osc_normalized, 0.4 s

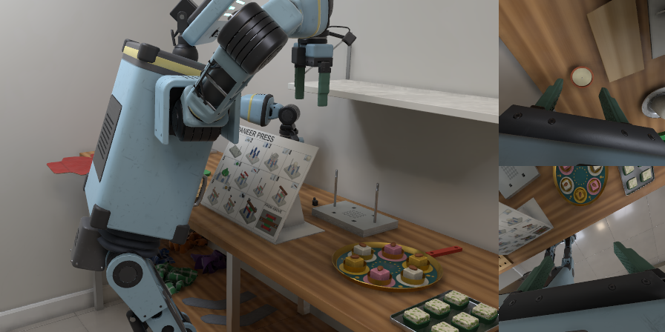R 290 -320 441, 0 0 -100, 0 -100 0, 110. L 530 336 79, 0 0 -100, -93 37 0, 66. Base. Camera -261 -1443 603, 33 91 -25, 94 -33 2

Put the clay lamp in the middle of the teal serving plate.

[0.000, 0.000, 0.000, 0.000, 0.000, 0.000, -1.00, 0.006, -0.003, -0.100, 0.000, 0.000, 0.000, -0.20, 0.000, 0.000, 0.000]
